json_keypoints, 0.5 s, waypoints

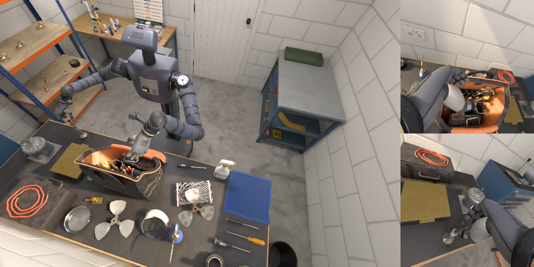R 409 -557 239, 13 12 -98, 83 -56 4, 15, tips 15 26 124, 15 69 126, 6 43 74, -10 40 66, -21 39 60. L 586 128 539, 8 -76 -65, -93 -28 22, 49, tips 15 -15 124, 21 -79 125, 4 -79 126, -12 -80 122, -27 -82 109. Base. Camera 844 532 1250, -53 -12 -84, -29 95 5
{"right": {"points": [393.8, -571.0, 357.4, 394.5, -547.0, 238.5, 423.8, -566.7, 239.9], "thumb": [15.1, 25.6, 124.5], "index": [15.3, 68.5, 125.6], "middle": [6.2, 43.3, 74.4], "ring": [-9.8, 40.4, 66.4], "little": [-21.0, 38.9, 60.0]}, "left": {"points": [576.6, 219.5, 616.2, 553.6, 118.7, 546.2, 618.3, 138.2, 531.2], "thumb": [15.1, -14.9, 124.0], "index": [21.0, -79.1, 125.1], "middle": [4.1, -79.3, 125.6], "ring": [-12.4, -79.8, 121.6], "little": [-27.3, -82.2, 109.2]}, "base": [0.0, 0.0, 0.000]}

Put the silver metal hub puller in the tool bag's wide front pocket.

{"right": {"points": [394.0, -571.1, 353.8, 401.1, -551.4, 235.2, 417.7, -562.5, 236.1], "thumb": [15.2, 33.4, 124.5], "index": [16.4, 57.9, 125.7], "ring": [-9.8, 40.4, 66.5], "little": [-20.8, 38.9, 60.1]}, "left": {"points": [575.8, 219.6, 616.2, 553.7, 118.6, 546.1, 618.4, 138.7, 531.1], "thumb": [15.2, -14.6, 124.0], "index": [20.9, -79.6, 124.9], "middle": [4.1, -79.3, 125.7], "ring": [-12.5, -79.4, 121.6], "little": [-27.2, -82.1, 109.2]}}
